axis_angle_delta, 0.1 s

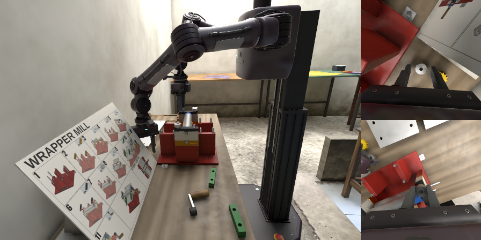R 409 55 178, 0 0 -100, -34 -94 0, 25. L 555 213 25, -5 9 -99, 87 50 0, 46. Base. Camera 338 960 440, 8 -94 -34, -100 -7 -4

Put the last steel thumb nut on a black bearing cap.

right position: 0.0 0.0 -0.2; rotation: 0.60 -0.73 -0.32 0.1; gripper: 1.3
left position: 0.0 0.1 -0.8; rotation: 0.51 -0.85 -0.17 0.1
base: 0.0 0.0 0.0
